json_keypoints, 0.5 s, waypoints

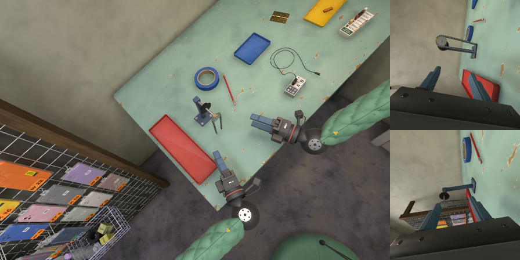R 678 -310 108, 97 25 -3, -1 -8 -100, 66. L 696 -118 109, 90 -43 -4, 0 9 -100, 66. Camera 500 -25 905, 38 -14 -91, -74 -65 -21
{"right": {"points": [561.9, -339.7, 111.7, 678.6, -306.1, 150.7, 677.5, -313.4, 64.6]}, "left": {"points": [587.7, -67.3, 113.0, 696.4, -114.5, 66.0, 696.0, -122.4, 151.6]}}

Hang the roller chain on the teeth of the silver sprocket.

{"done": true}
